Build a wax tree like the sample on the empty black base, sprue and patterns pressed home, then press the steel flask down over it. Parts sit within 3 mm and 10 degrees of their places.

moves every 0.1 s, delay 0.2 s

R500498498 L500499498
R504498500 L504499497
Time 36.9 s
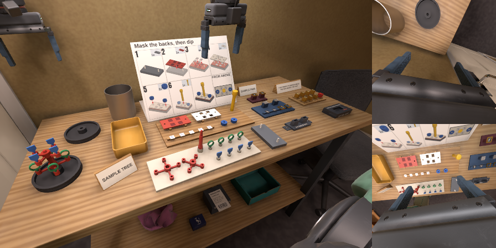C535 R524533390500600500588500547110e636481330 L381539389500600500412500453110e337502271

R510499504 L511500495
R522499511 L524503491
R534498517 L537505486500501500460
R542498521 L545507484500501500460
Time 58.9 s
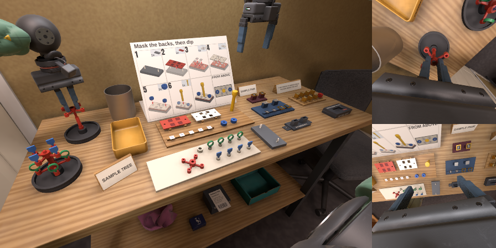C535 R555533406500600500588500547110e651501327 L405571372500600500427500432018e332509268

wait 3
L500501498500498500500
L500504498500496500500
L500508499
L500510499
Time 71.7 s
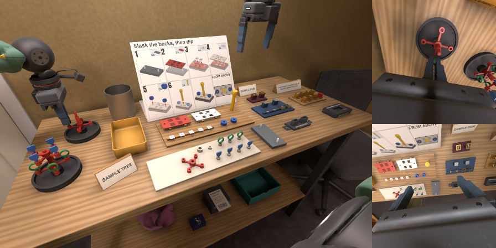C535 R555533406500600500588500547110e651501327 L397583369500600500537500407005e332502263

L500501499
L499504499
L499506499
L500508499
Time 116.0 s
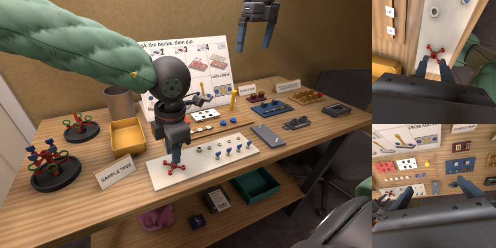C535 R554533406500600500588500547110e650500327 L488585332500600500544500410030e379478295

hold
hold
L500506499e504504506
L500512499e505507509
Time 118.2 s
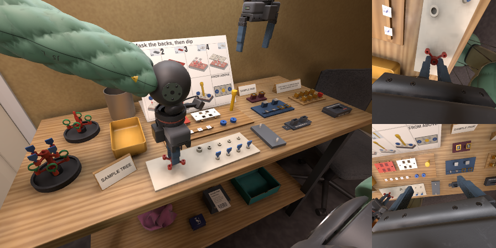C535 R554533406500600500588500547110e650500327 L488582332500600500542500409018e378476292

L473464511500507500500e476504485
L459478519500507500500e469512486
L451491522499507500500e466519488
L450497522500507500500e469520490
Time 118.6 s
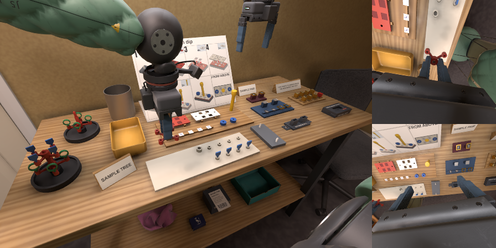C535 R554533406500600500588500547110e650500327 L480565336500600501532501405018e367476284

L451499521500507500500e472520491
L452499522500506501500e474519490
L451499522501506501500e476521490
L450499522501507500500e477521490
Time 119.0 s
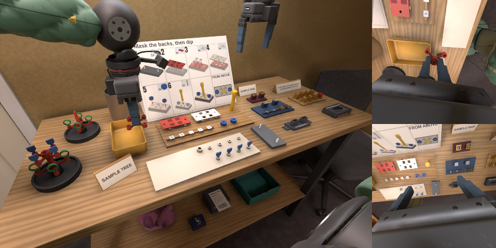C535 R554533406500600500588500547110e651500327 L459564346501600500522499402018e354484278

L449498522500507500500e479519491
L451499522500507501500e482518494
L452499522501507501500e484518495
L451499522501507500500e486517494
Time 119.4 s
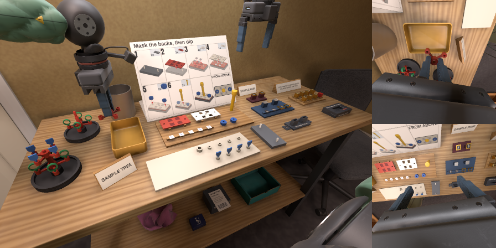C535 R554533406500600500588500547110e651500327 L438564357501600500512499401018e343492272

L451499522500507500500
L451501521500506501500
L456507519500506501500
L464513516501505500500
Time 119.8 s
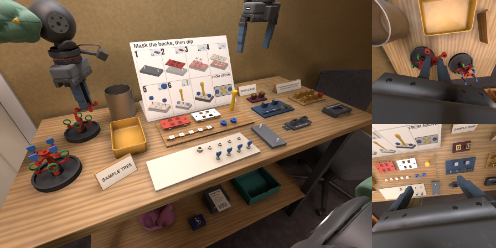C535 R555533406500600500588500547110e651500327 L417564367501600500501500400018e337498268

L480514509501503500500e497512505
L493513502
L500507499
hold
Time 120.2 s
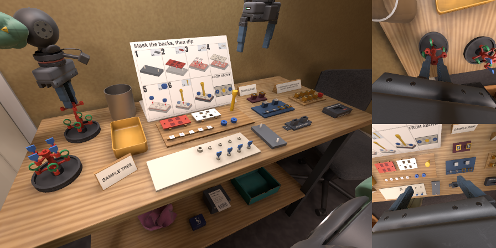C535 R555533406500600500588500547110e652501327 L405569373501600500495500400018e335503267

hold
hold
hold
hold
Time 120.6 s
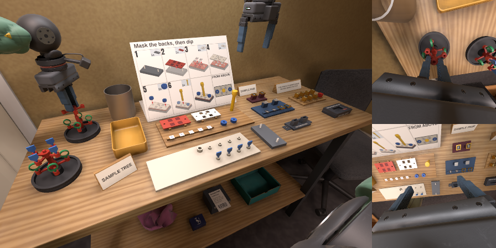C535 R555533406500600500588500547110e651501327 L404571373500600500495500400018e334503268

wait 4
L499500498
L499502498500499500500
L499503498
L500502499500498500500
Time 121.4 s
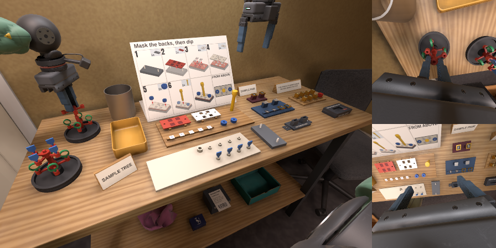C535 R555533406500600500588500547110e651501327 L404572373500600500496500400018e334504268

L500501499500492500500
L500501499500485500500
L500501498500481500500
L500500498501481500500
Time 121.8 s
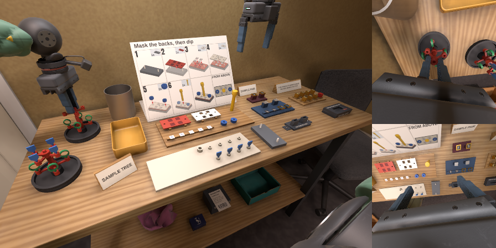C535 R555533406500600500588500547110e651501327 L404573373500600500508500400018e334504268

L499500499501480500500e505495504
L499500499500482500500
L500499498500489500500
hold
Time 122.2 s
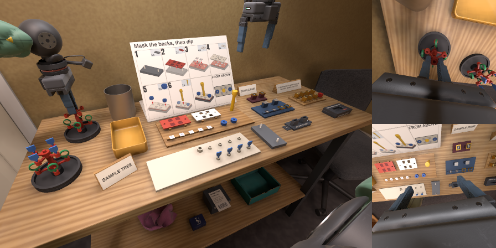C535 R555533406500600500588500547110e651501327 L404574373500600500536500407018e335501267

hold
L500499499
hold
hold
L499502498
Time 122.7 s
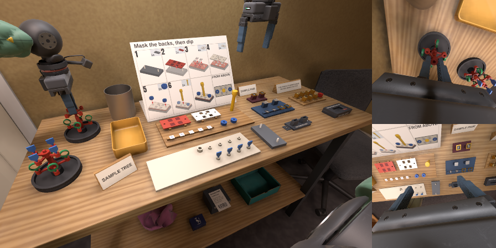C535 R555533406500600500588500547110e651501327 L404574373500600500539500408018e335501267

L499505498
L500506499
L500505499
L500503499
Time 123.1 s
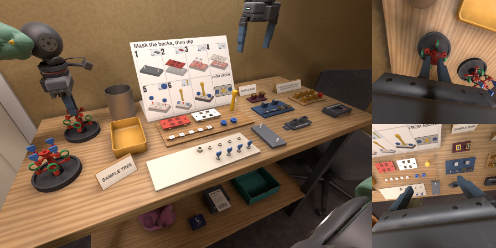C535 R555533406500600500588500547110e651501327 L404576373500600500539500408018e335502268

L500500498500500500511
L500499498
hold
L499499499
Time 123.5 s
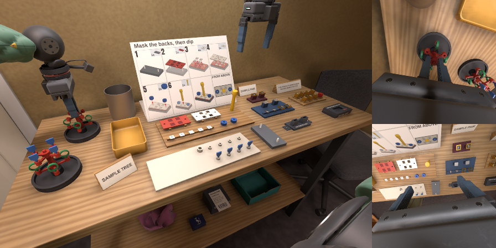C535 R555533406500600500588500547110e651501327 L404577373500600500539500408029e335502268

hold
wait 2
L500491499
L502482498
L513475494e508489504
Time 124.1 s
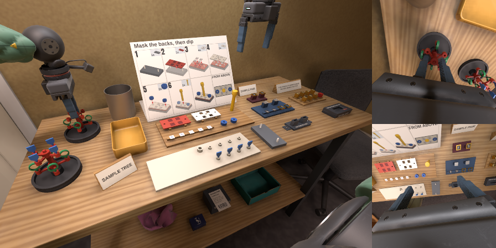C535 R555533406500600500588500547110e651501327 L404577373500600500539500408029e335502268

L526473491e513485508
L539479488e516486513
L547491485500500500487e517490517
L550497484e518492519
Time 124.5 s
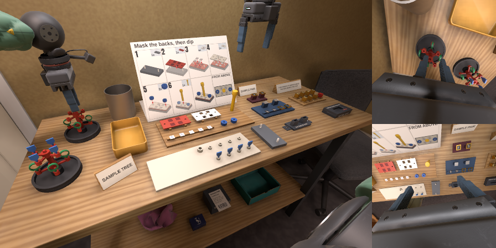C535 R555533406500600500588500547110e651501327 L412567371500600500539500408029e339495269

L550499484e520492521
L551499484e522492522
L552498483e524492523
L550498484e525492523
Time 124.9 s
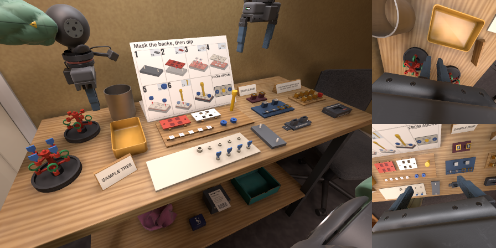C535 R555533406500600500588500547110e651500327 L434566364499600500539501408016e347490276

L550498484e527492523
L550499484e529493524
L551500484e530493524
L551499484e533492524
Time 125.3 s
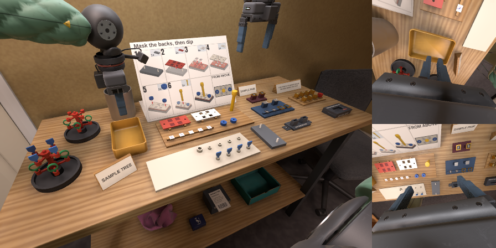C535 R554533406500600500588500547110e651500327 L456566357499600500539501408016e358485284

L550498484e534493524
L550498484e535494523
L552499483e538494523
L551499483e539495522
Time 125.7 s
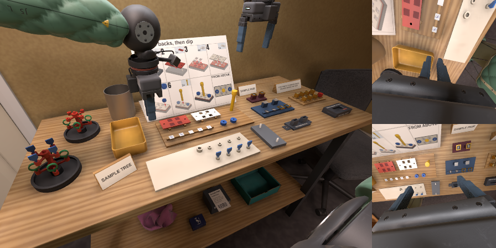C535 R554533406500600500588500547110e650500327 L478566351499600500539500408016e373480292

L550498484e539495521
L550499484e541496521
L549502484e542498521
L544512486e540504521
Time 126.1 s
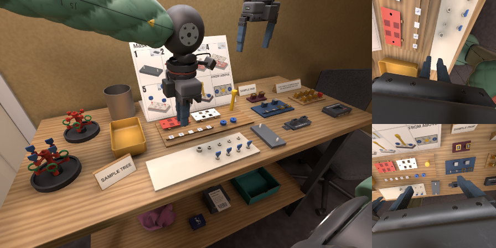C535 R554533406500600500588500547110e650500327 L500566344499600500539500408016e390476299

L538524488e537509522
L524534492e527515521
L510537496e517517519
L501529498e508516514
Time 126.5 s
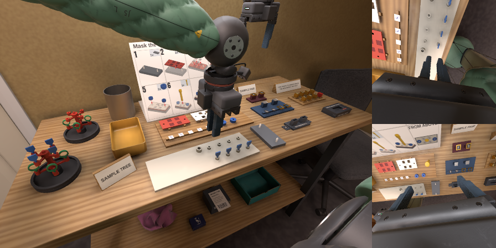C535 R554533406500600500588500547110e650500327 L518574339499600500539500408016e405477307

L499517498e505511509
L500507498e504508506
L500501498e502506505
Le501505504
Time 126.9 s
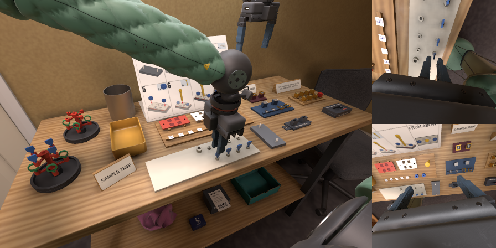C535 R554533406500600500588500547110e650499327 L519585338500600500539500408016e407480309

L499499499
hold
hold
hold
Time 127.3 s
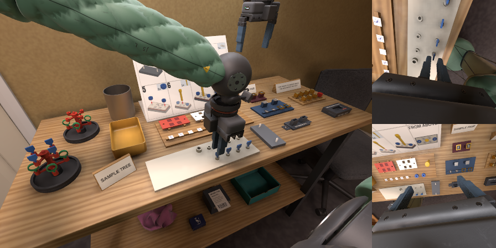C535 R554533406500600500588500547110e650500327 L519585338500600500539500408016e407480310

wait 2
L500504499
L500509499
L500511499
L500510499
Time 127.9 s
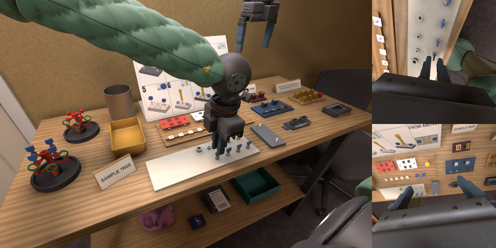C535 R554533406500600500588500547110e650500327 L519587338500600500539500408016e407481311

L499506498
hold
hold
L500499499500500500484
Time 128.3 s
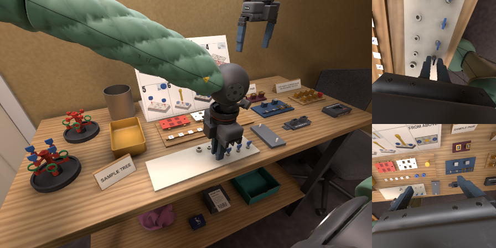C535 R554533406500600500588500547110e650500327 L519591338500600500539500408016e408483311

hold
hold
hold
hold
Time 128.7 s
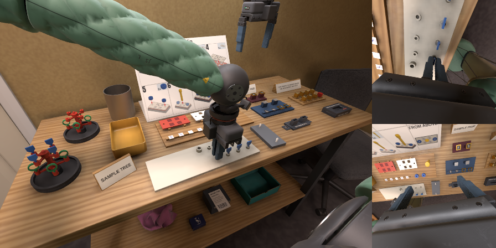C535 R554533406500600500588500547110e650500327 L519591338500600500539500408002e408483312

hold
L499494499
L499488499
L500479499
L500470498e498492494
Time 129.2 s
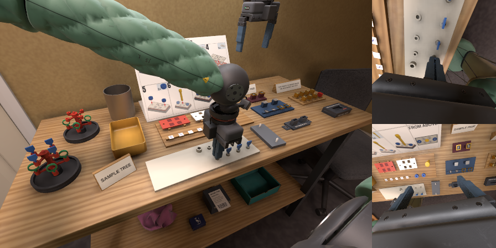C535 R554533406500600500588500547110e650500327 L519590338500600500539500408002e407482311

L499458498e495487490
L496451499e491487488
L481457503e480492487
L465468507e468499486
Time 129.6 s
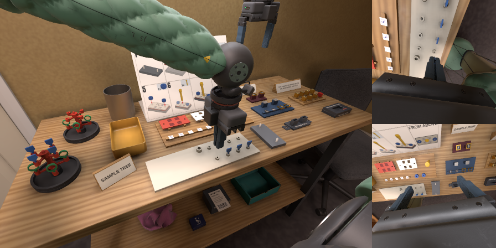C535 R554533406500600500588500547110e650500327 L519575338500600500539500408002e404476305

L452482510e460505486
L449493510e461509488
L447498510e460511487
L449499510e463512487
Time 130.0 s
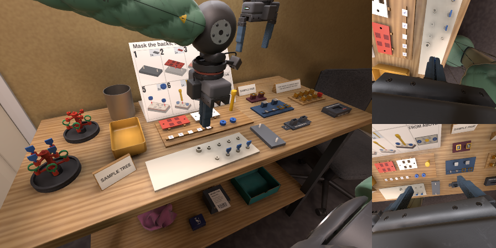C535 R554533406500600500588500547110e650499327 L503564342500600500539500408002e387475297

L448499510e463513485
L449499510e465513485
L448498510e466514484
L447498511e467514483
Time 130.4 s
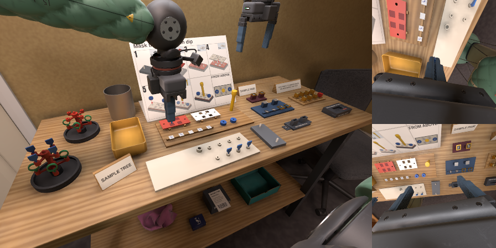C535 R554533406500600500588500547110e650500327 L481564347500600500539500408002e370480289

L447499511e469515484
L448499510e471514484
L448499510500501500500e472514483
L447498511
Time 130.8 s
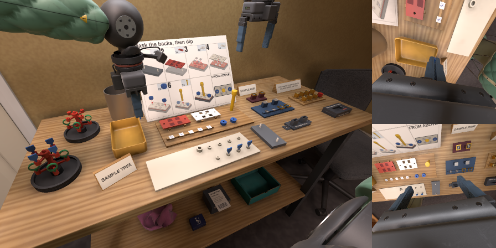C535 R554533406500600500588500547110e651500327 L459564353500600500539500408002e355485280

L447498511
L448499510
L447499510e481513484
L448498511
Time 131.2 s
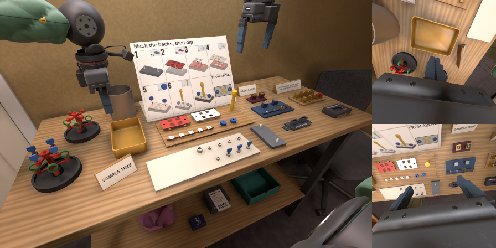C535 R554533406500600500588500547110e651500327 L436564358501600500538500408002e343491271

L449498510
L450501510
L454508509e487515492
L462514507e490514496
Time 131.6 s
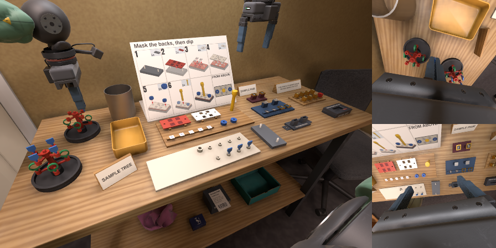C535 R555533406500600500588500547110e651500327 L414564363500600500538500408002e335496263

L478515503e495512502
L493513500
L500507499
hold
